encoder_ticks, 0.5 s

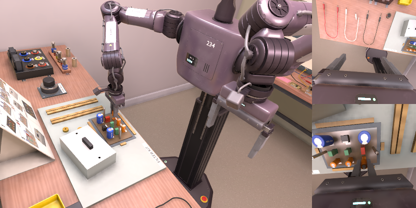R joints 89 60 -115 119 -67 -13 153, 364 -242 62, 0 0 -100, -11 -99 0, 17. L joints -11 141 23 102 -81 50 123, 433 341 429, 0 0 -100, 0 -100 0, 110. Torso joints 789. Base. Camera 870 486 789, -59 -55 -59, -74 65 14
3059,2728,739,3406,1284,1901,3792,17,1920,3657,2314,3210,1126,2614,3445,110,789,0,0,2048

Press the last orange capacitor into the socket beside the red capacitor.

3046,2726,735,3397,1298,1892,3782,0,1920,3657,2314,3210,1126,2614,3445,110,789,0,0,2048
